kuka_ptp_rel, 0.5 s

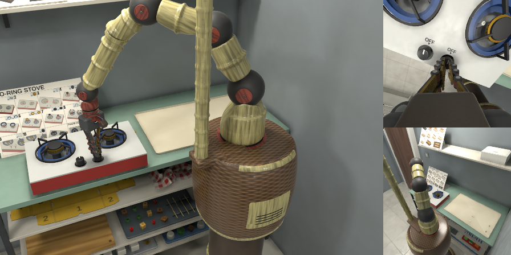R joints -54 30 35 82 0 32 27, 380 480 129, 0 0 -100, 45 -89 0, 9. Torso joints 409. Base. Camera -943 639 1079, 76 -34 -55, -40 -92 1

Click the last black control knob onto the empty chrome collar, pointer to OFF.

PTP_REL {A1 -0.01, A2 2.50, A3 -1.55, A4 0.44, A5 0.00, A6 -1.17, A7 0.01}
GRIP(9.6)
